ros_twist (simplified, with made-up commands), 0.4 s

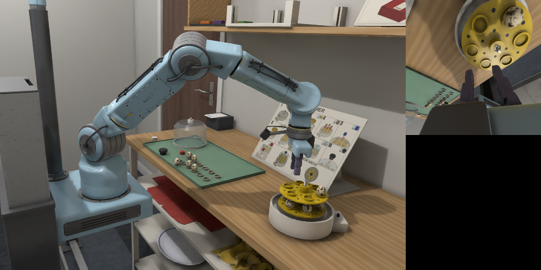R 499 -391 160, 0 0 -100, -58 -81 0, 32. Base. Camera -208 -975 514, 53 80 -30, 84 -54 4

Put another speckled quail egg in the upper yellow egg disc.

twist: {linear: {x: -0.048, y: 0.224, z: -0.054}, angular: {x: -0.01, y: -0.01, z: -0.04}}
gripper: {position: 0.032}
cmd_vel: {linear: {x: 0.000, y: 0.000}, angular: {z: 0.000}}
